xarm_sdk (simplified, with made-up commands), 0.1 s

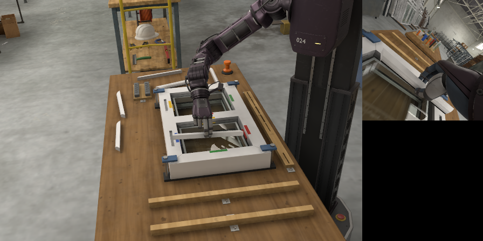R 542 -158 957, 14 13 -98, 72 66 19, 14, tips 12 26 104, 19 53 105, 5 52 105, -8 34 48, -18 34 43. Base. Camera 1432 483 1675, -65 -55 -52, -62 78 -5
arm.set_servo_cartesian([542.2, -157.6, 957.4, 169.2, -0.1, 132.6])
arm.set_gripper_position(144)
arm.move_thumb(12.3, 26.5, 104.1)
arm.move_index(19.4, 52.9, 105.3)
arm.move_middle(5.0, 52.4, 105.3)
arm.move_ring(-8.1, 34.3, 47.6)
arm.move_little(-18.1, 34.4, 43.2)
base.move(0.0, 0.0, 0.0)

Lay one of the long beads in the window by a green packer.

arm.set_servo_cartesian([546.4, -156.0, 948.3, 168.9, -0.2, 135.1])
arm.set_gripper_position(0)
arm.move_thumb(13.3, 37.9, 100.6)
arm.move_index(18.7, 47.8, 103.9)
arm.move_middle(4.6, 46.2, 102.4)
arm.move_ring(-8.2, 34.5, 47.3)
arm.move_little(-18.1, 35.4, 42.2)
